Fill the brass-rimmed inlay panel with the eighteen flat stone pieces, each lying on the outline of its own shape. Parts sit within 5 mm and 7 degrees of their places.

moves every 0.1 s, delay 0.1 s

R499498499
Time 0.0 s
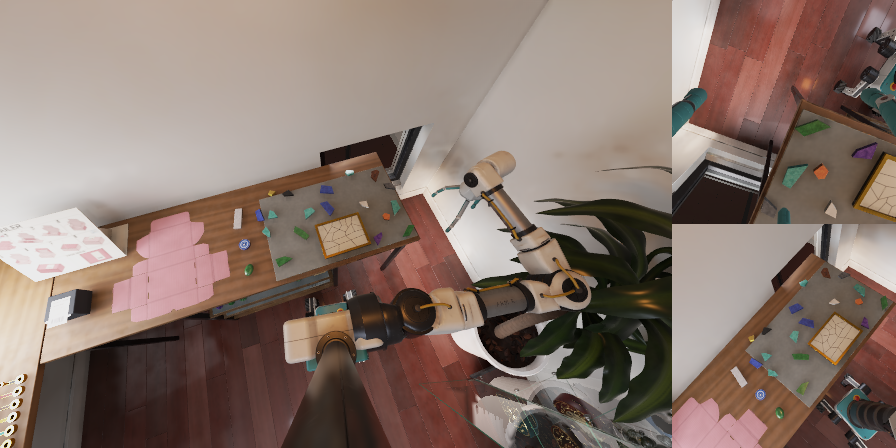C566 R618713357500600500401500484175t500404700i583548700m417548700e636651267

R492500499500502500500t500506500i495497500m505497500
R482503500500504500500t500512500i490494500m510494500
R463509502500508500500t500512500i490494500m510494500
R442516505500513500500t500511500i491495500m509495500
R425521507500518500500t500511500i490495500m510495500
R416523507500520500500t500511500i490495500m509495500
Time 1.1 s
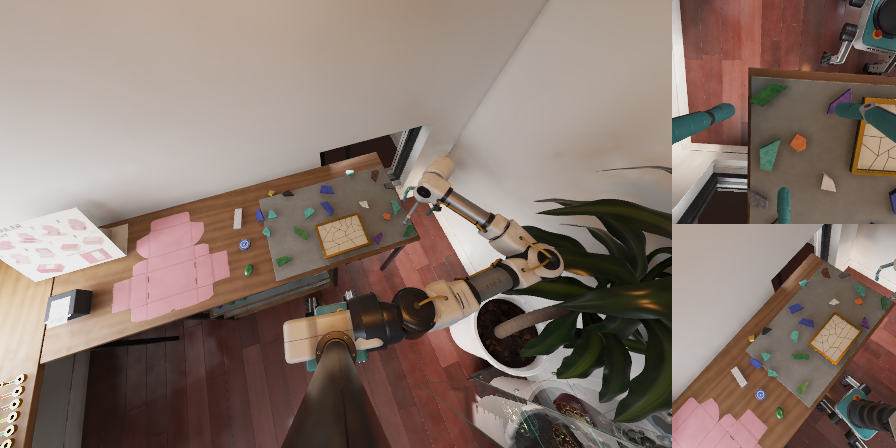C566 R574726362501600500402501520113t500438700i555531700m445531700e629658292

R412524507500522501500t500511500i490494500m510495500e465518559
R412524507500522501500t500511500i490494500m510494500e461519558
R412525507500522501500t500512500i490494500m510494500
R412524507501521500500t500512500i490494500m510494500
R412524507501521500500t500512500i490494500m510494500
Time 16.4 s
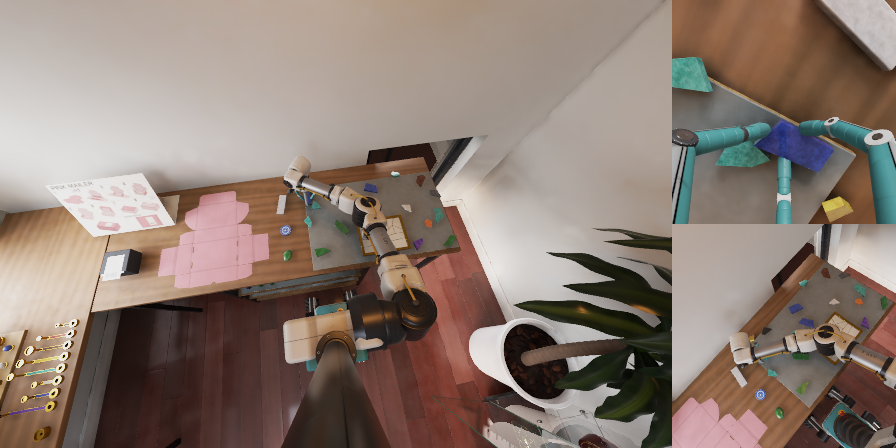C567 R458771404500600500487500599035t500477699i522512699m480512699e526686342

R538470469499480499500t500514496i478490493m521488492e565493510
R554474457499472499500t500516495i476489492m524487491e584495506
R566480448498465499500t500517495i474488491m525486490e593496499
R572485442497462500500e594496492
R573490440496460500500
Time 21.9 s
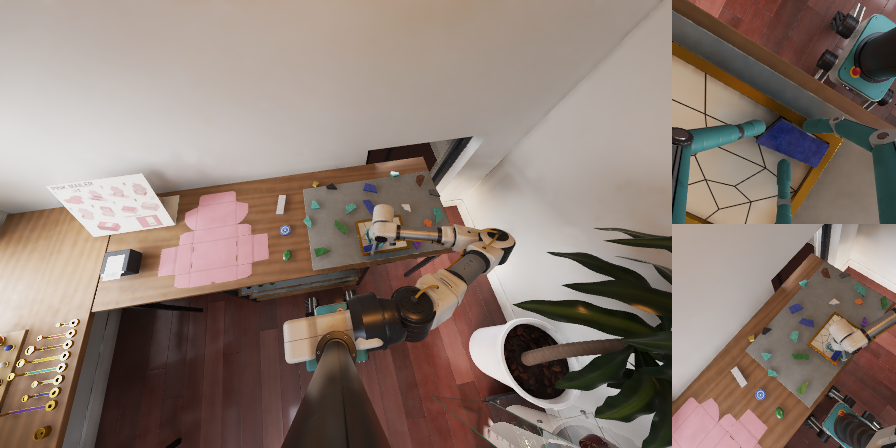C566 R544767336503600490401501484047t500471700i526515700m474515700e622673304

hold
R499498499
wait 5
R499499500
hold
hold
hold
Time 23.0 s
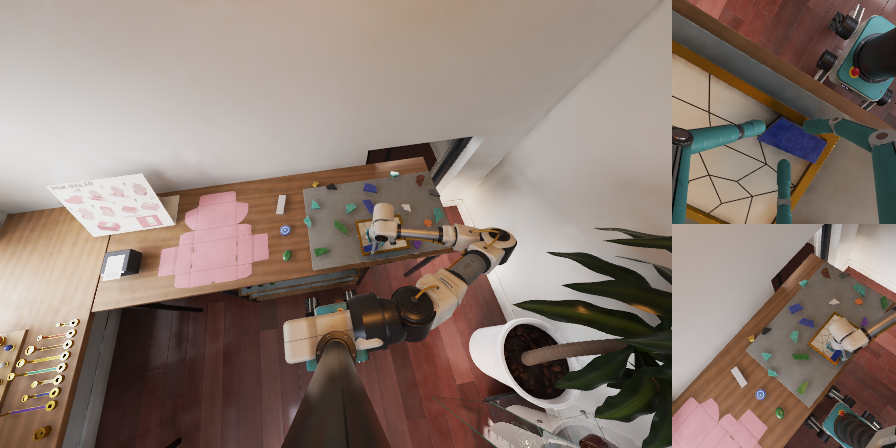C566 R544766336503599490401501484047t500471700i526515700m474515700e621673304

hold
R499491508501506500500t500495500i504502500m496503500
R499485519502513499500t500494500i504503500m495503500
R500485539503525498500
R500490556504535498500e489497517
R501495569504542498500
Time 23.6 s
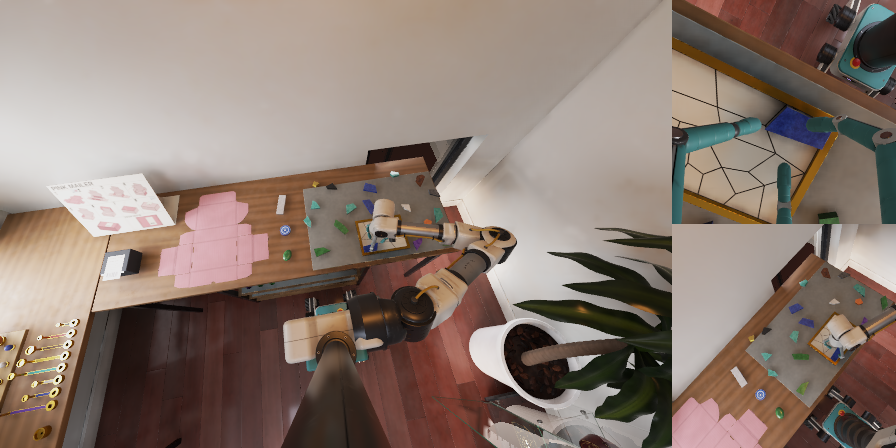C566 R544763344503600492400503499057t500465700i530518700m470518700e620673307

R501497575505546499500
R501498577505547499500
R501500576505548499500
R501505577505548499500
R501510574505547500500e471510527
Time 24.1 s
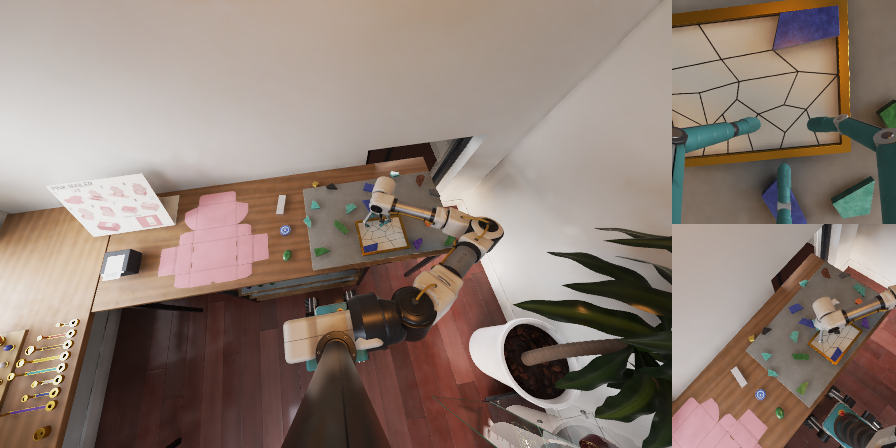C566 R545762372501600496417503556058t500465700i530518700m470518700e611675317

R501515563504539500500
R501516548504530500500
R500512529503518500500
R500507514502510500500
hold
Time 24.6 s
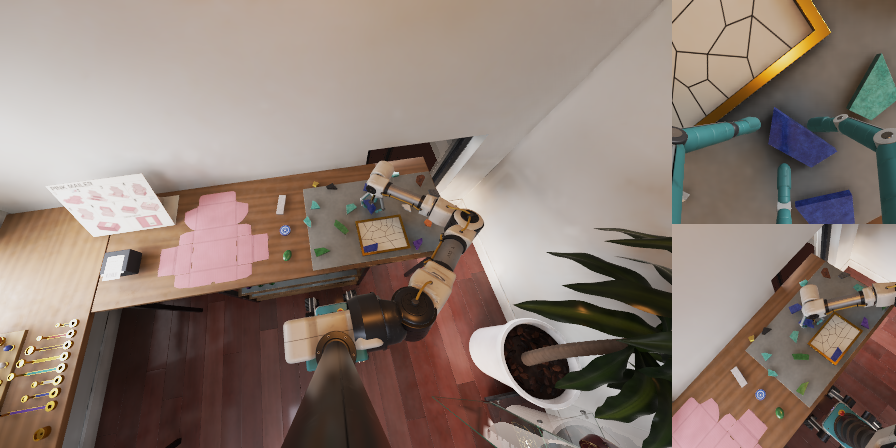C567 R545768393500600499450501586058t500465700i530518700m470518700e603678324

hold
hold
hold
R499507498500499500500
R500514497t500502500i499499500m502499500
R500518497t500505499i493495498m507496498
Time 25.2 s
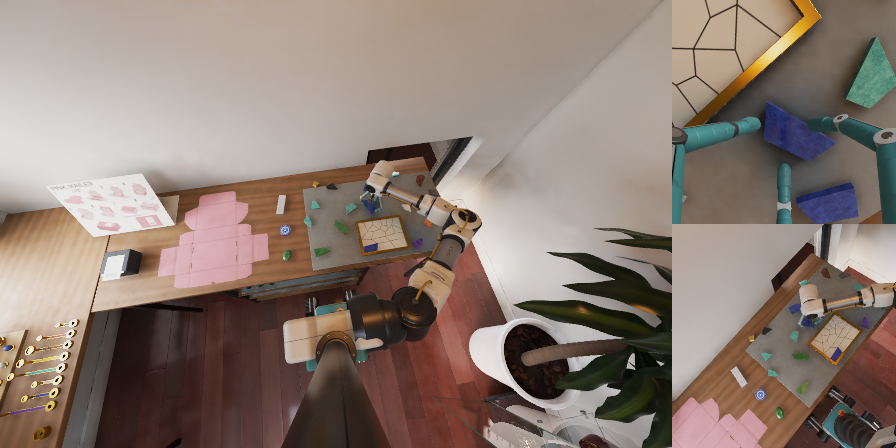C567 R545769394500600500451500587057t500465700i530518700m470518700e603679324

R500515498t500502500i498498500m502499500
R499509499t500505500i496497500m504497500
R499504499i501501501m503498501
Rt500505500
Rt500501500i497499500m502499500
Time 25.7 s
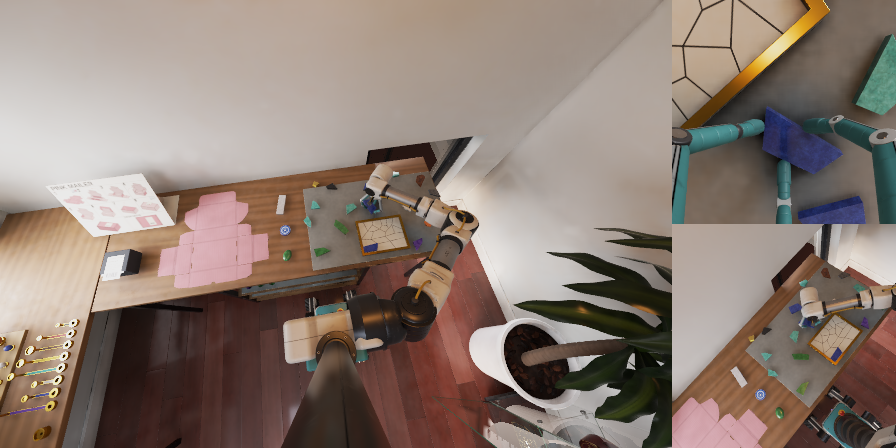C567 R546774394500600500451500587046t500471699i526515700m475514700e602681324

Rt500507498i487492496m510495497
Rt500514496i477487493m519490494
Rt500518494i473485490m525487491
R499497499t500517495i474486491
R499489499m524489492
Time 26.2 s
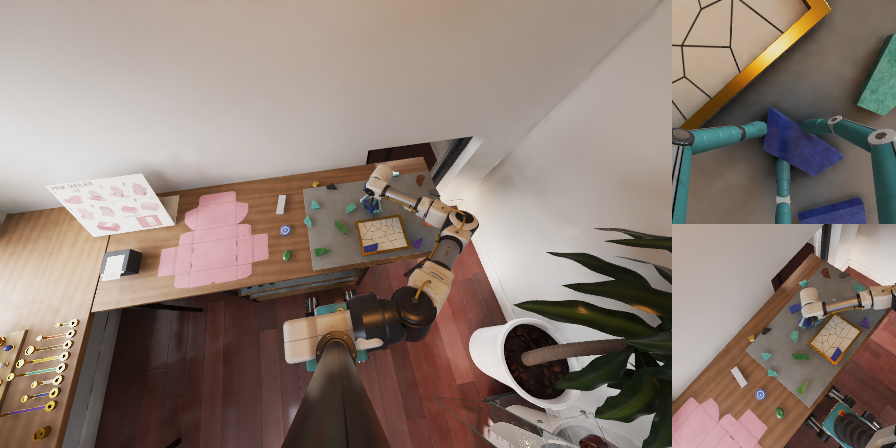C567 R546775394500600500451500587040t500475698i524514699m477512699e602681324

R499481497500499500500t500515496m525490492
R502473490500494500500i474485491
R505469479500487500500
R512470462499475500500
R518474446497465500500
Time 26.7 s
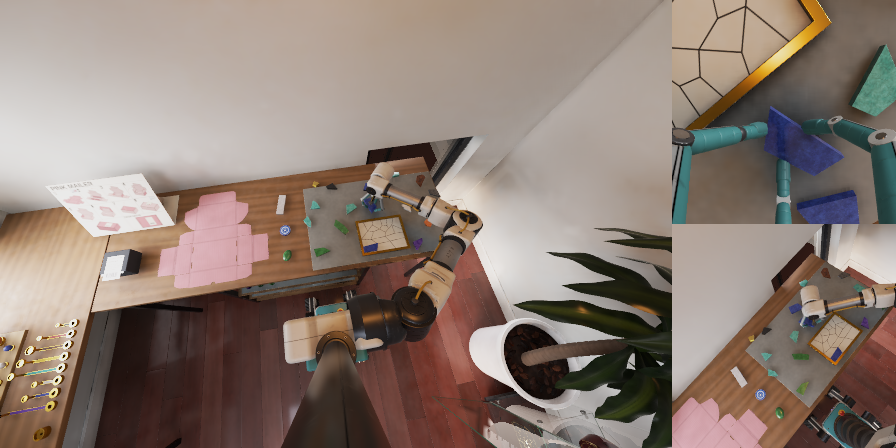C567 R547767391500600500445500583040t500475698i524514699m477512699e607677320

R521482434496457500500e539480464
R523489429496453500500m525491491e539480460
R523495427496451500500
R523498427496451501500
R523502426496451502500
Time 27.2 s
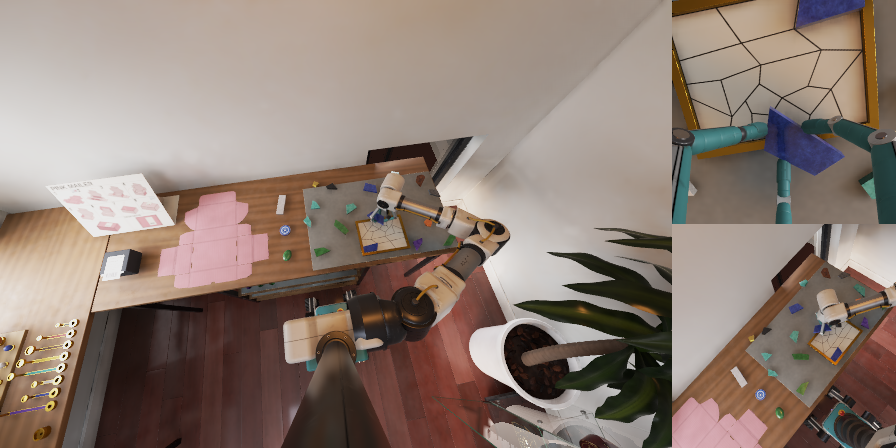C567 R555762366501600496408502540040t500475698i525513699m478513699e621670306

R523506429495453502500
R519511439496460502500i473487491m525491492
R514513453497469502500
R508510472498481501500
R503506485
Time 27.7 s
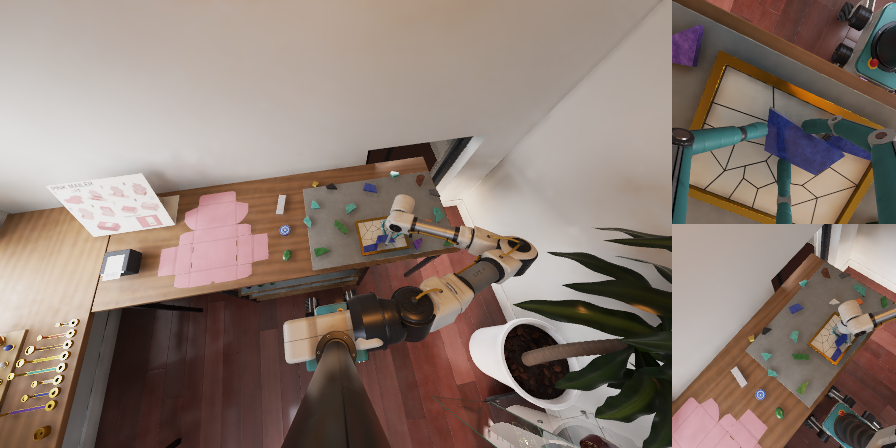C566 R562765343501600493401500486040t500475698i525514699m478513699e629666292

R500502494499496500500
R499500497
hold
Rt500514497i473488491m526492492
hold
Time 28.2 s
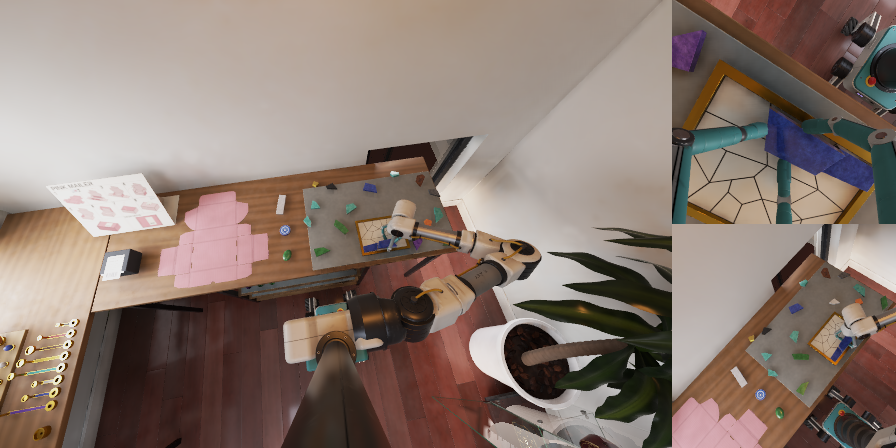C566 R563767340501600491402500481040t500475698i525514699m478513699e629666291

R500500500499499501500
R501502501499498501500
R500505501499498501500
R500507500
R499508499
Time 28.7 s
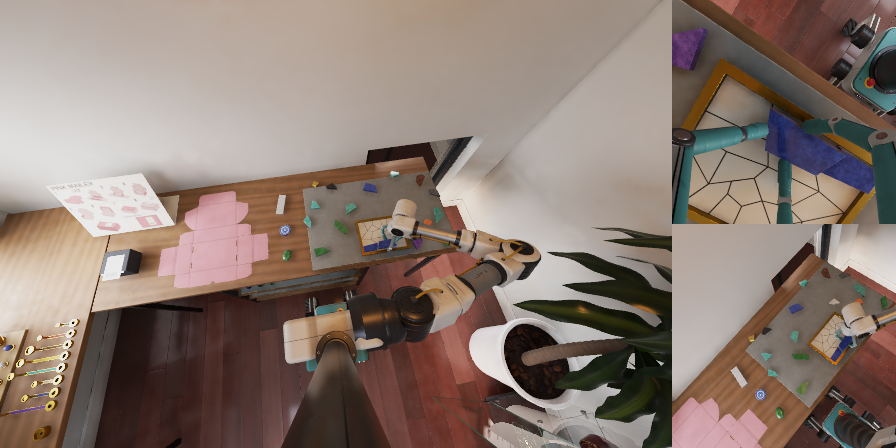C566 R563768341501600490402499479040t500476698i525514699m478514699e629667292

R499508499
R499506499
hold
R498501498
R497500497t500509498i479491494m520494494
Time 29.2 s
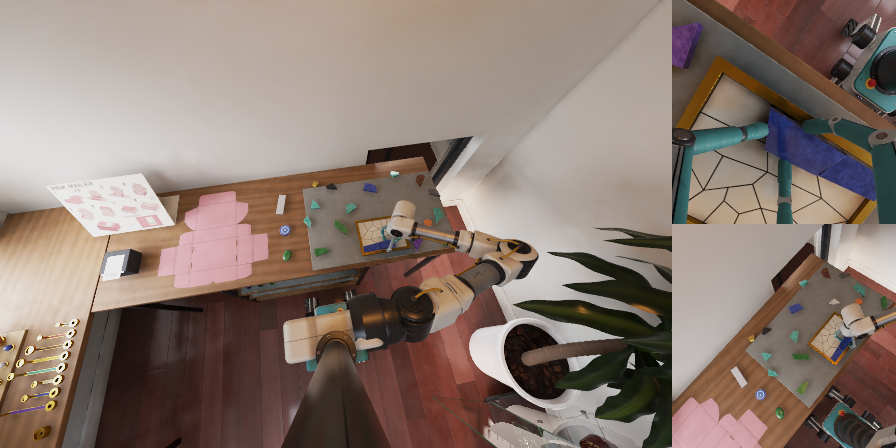C566 R563771341501600490402499479040t500476698i525514699m478514699e629668292

Rt500503499i493497498m507498498
R497499498t500499500i501500500m499500500
Rt500499500i501501500m499501500
Rt500498500i501501500m499501500
Rt500498500i501501500m499501500
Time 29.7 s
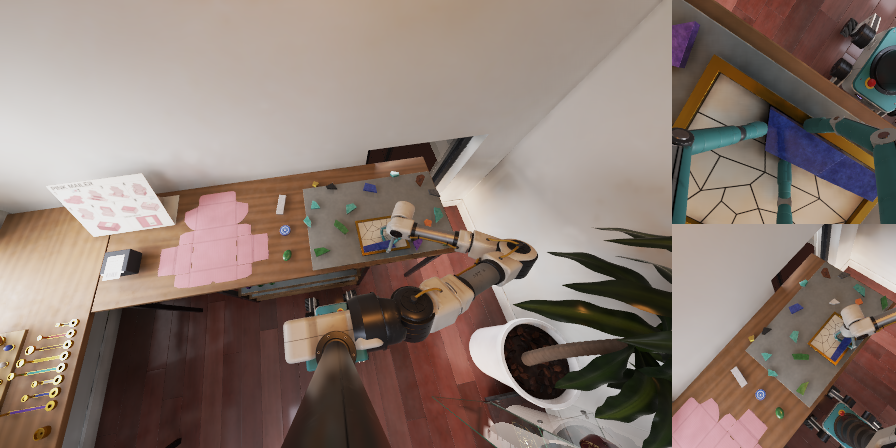C566 R562771340501600490402499479045t500473698i527515699m476515699e629668292

Rt500496500i503502500m497502500
Rt500497500
Ri501501500m497501500
Rt500498501
Rt500498501
Rt500498501m499500500
R499498499t500499500
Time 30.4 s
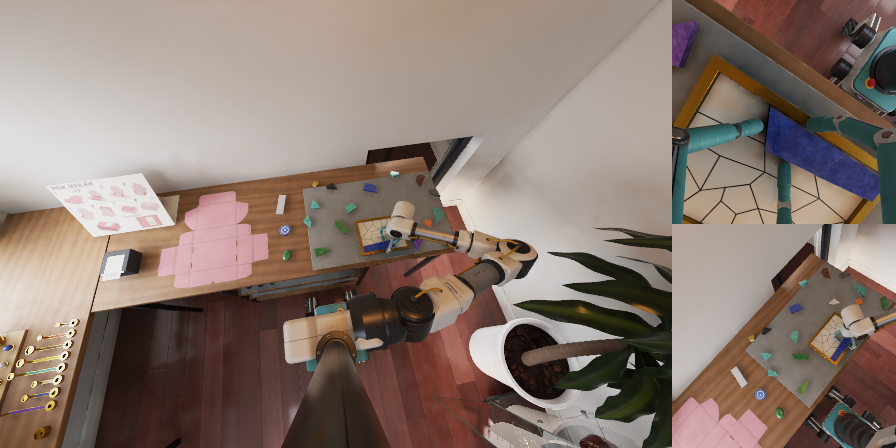C566 R562771340501600490402498479054t500468699i530517699m472517699e629668293

R499489499t500499500
R499481499
R499480499
hold
hold
hold
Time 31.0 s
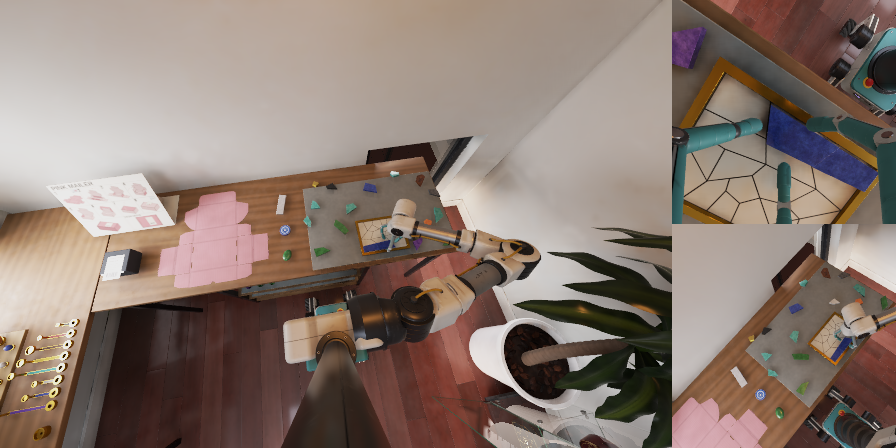C566 R562766341501600490402499479054t500467699i530517699m472517699e629666292

hold
R497489509500498500500t500497500i502501500m497502500
R494481521500496500500t500495500i503502500m496502500
R489480542501492501500e488499525
R485485560502489501500e480504537
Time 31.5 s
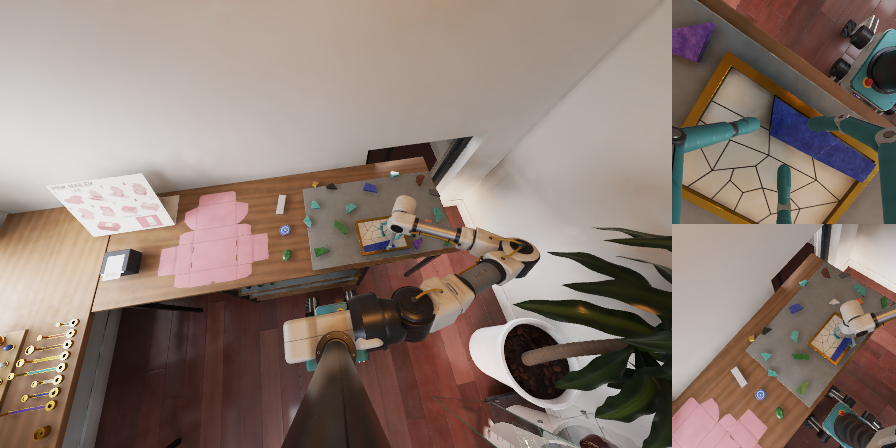C566 R561762346500600490403498476061t500463699i532518699m468518699e628666295

R482492573503486501500
R481495580503485501500
R480497582503485501500
R480497582503485501500
R479498581504485501500
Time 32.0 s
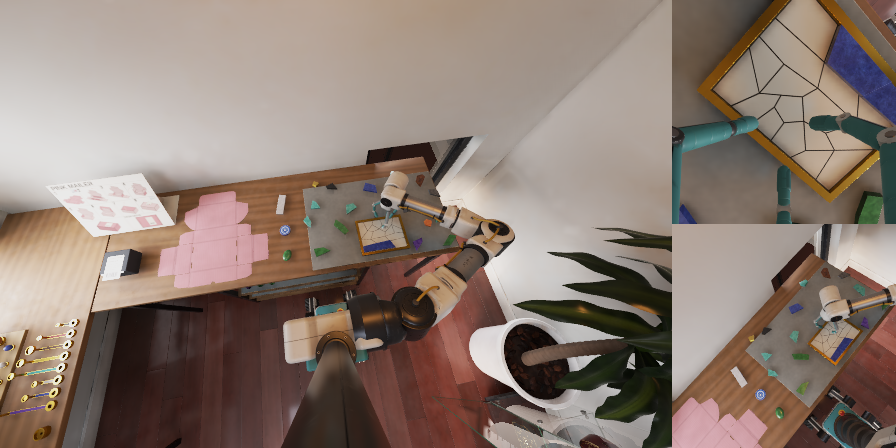C566 R555761376500600493409497458062t500462699i532519699m468518699e615671313

R479499581504485501500
R480502581504485501500e447507546
R480506581504485500500e441506545
R480510581504485500500e433507545
R480513579504485500500e426510541
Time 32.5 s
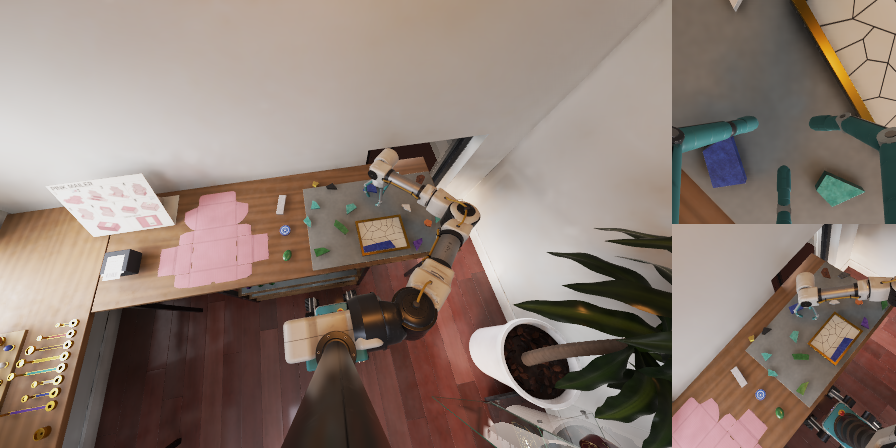C567 R548763407500600496420498440062t500462699i532519699m468518699e594674331

R484515566504487500500e430510535
R487516550503490500500
R493512530
hold
R499502504502499499500
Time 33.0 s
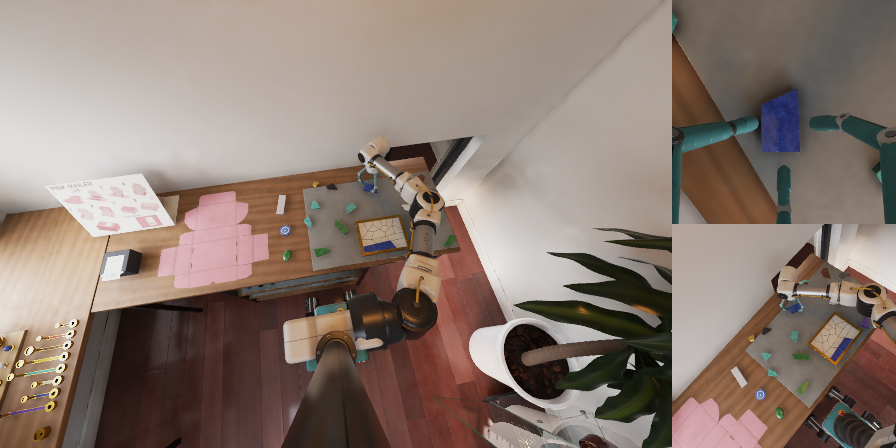C567 R544768426500600499428499431062t500462699i532519699m468518699e574677341

R500500500
hold
hold
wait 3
R499498497
hold
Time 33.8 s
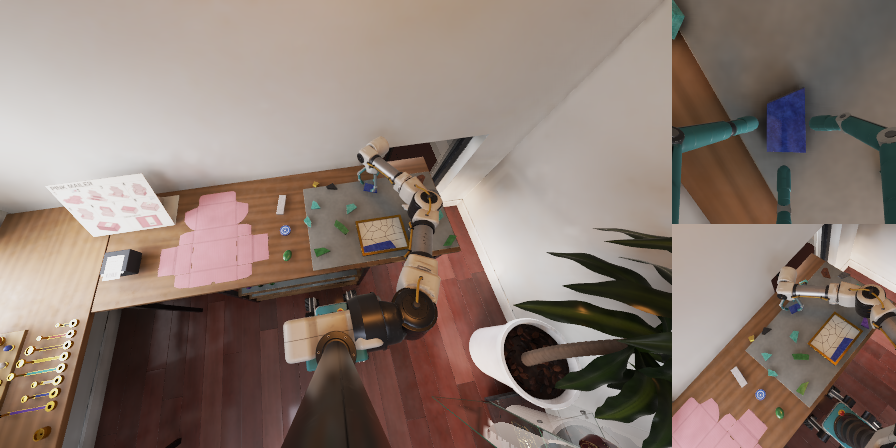C567 R544769427500600500428500430062t500462699i532519699m468518699e574677341

hold
hold
hold
R500506498
R500513497t500502500i498499500m501499500
R500517497t500505499i494497499m506497499
